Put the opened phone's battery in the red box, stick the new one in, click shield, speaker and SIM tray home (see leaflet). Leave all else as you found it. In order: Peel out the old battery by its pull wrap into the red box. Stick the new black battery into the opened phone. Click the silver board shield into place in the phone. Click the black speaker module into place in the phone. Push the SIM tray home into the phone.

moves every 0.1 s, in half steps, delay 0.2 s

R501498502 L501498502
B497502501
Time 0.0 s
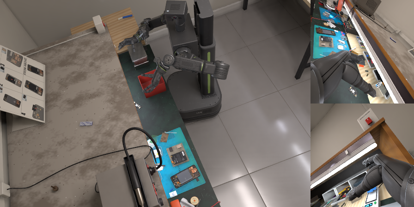C558 R394864579490503401410457508080t513490603i518589604m503590605r489590602l476588586e419916683 L427843491406534505494469595081t513510603i518411604m503411605r489410602l476412586e538840498

B489507503
B478514507
B468521510
B459527513
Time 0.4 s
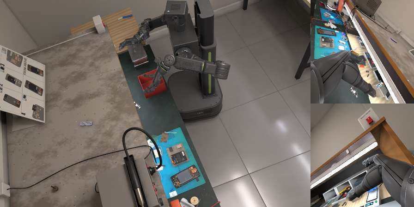C558 R396865578491502400410457507080t513490603i518589604m503590605r489590602l476588586e420916682 L430843490406534505494469595081t513510603i518411604m503411605r489410602l476412586e540840497

B452531515
B447533517
R503500501 B445535517
B445535517
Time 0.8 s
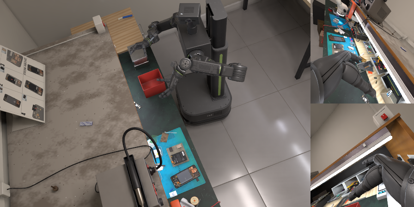C558 R417864565495503400410457504080t513490603i518589604m503590605r489590602l476588586e435916671 L455843478406534501490469594081t513510603i518411604m503411605r489410602l476412586e562840491

L501500502 B447533517
B452530516
B459526513
B468521510
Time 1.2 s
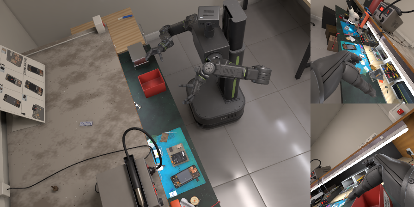C558 R444864550500503400410457499080t513490603i518589604m503590605r489590602l476588586e456916657 L486843465406534497485469594081t513510603i518411604m503411605r489410602l476412586e592840483

B478514507
B489507503
hold
hold
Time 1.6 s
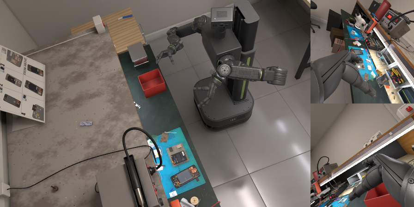C558 R459864542502503400410456497080t513490603i518589604m503590605r489590602l476588586e470916649 L504843459406534494483469593081t513510603i518411604m503411605r489410602l476412586e611840479

hold
hold
hold
hold
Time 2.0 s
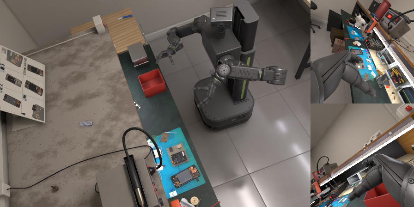C558 R458865543502503400410457497080t513490603i518589604m503590605r489590602l476588586e471916649 L503843459406534494483469593081t513510603i518411604m503411605r489410602l476412586e612840479

hold
R501498502 L501496502
R501488502e500490500 L501488502e500490500
R501472502e500474500 L501472502e500474500
R501454502e499456498 L502454503e500458500
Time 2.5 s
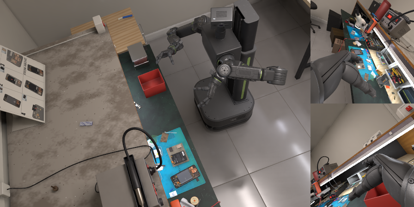C558 R459864543502503400410457497080t513490603i518589604m503590605r489590602l476588586e471916649 L503843459406534494483469593081t513510603i518411604m503411605r489410602l476412586e612840479

R502440503e496444498 L502440503e500448500
R502438503e496442498 L502438503e498446501
R502440503e496444498 L501440502e498446501
R503446501e497448499 L501444502e500450500
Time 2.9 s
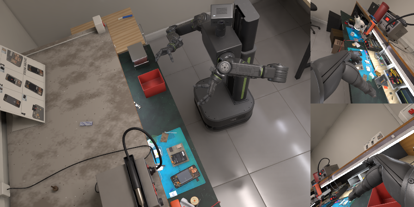C558 R459856543502503400410457497080t513490603i518589604m503590605r489590602l476588586e470910648 L503835459406534494483469593081t513510603i518411604m503411605r489410602l476412586e612834479

R503450501e500450500 L503448501e500452500
R503452501e503452501 L503452501e502452499
R501448502e503448501 L504448502e500448500
R501450502e504450502 L502450503e500446500
